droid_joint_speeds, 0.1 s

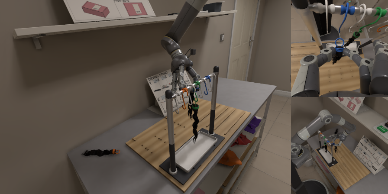R joints 29 52 6 85 -26 104 -123, 480 -140 304, -54 44 -72, 49 86 16, 16, tips 0 -21 176, 30 99 175, 0 18 178, -30 104 173. Torso joints 990. Base. Camera 314 541 588, 49 -76 -42, -86 -49 -12

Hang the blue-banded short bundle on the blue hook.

[-0.06, 0.07, 0.00, 0.00, -0.21, 0.23, -0.10, 0.99, 0.000, 0.000, 0.000, 0.000, 0.000, 0.000, 0.000, 0.000, 0.000, 0.000, 0.000, 0.000, 0.000, 0.000, 0.000, 0.00]
